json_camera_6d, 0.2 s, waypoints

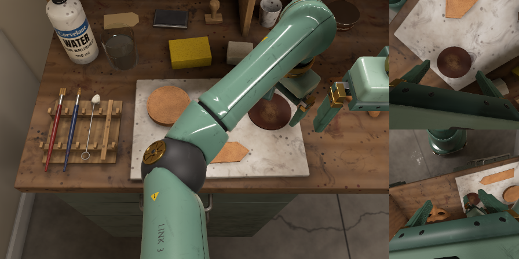R 240 -9 464, -1 45 89, -100 0 -1, 110. L 164 -60 673, -1 45 89, -63 -70 34, 110. Camera 1518, 1 -45 -89
{"right": {"position": [0.240, -0.009, 0.464], "rotation": [-0.001, 0.893, -0.450, -1.000, -0.004, -0.007], "gripper": 0.110}, "left": {"position": [0.164, -0.060, 0.673], "rotation": [-0.775, 0.559, -0.295, -0.632, -0.695, 0.342], "gripper": 0.110}}

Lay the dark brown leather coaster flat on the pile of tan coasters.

{"right": {"position": [0.240, -0.009, 0.464], "rotation": [-0.001, 0.893, -0.450, -1.000, -0.004, -0.007], "gripper": 0.110}, "left": {"position": [0.164, -0.059, 0.676], "rotation": [-0.774, 0.560, -0.296, -0.633, -0.694, 0.342], "gripper": 0.110}}
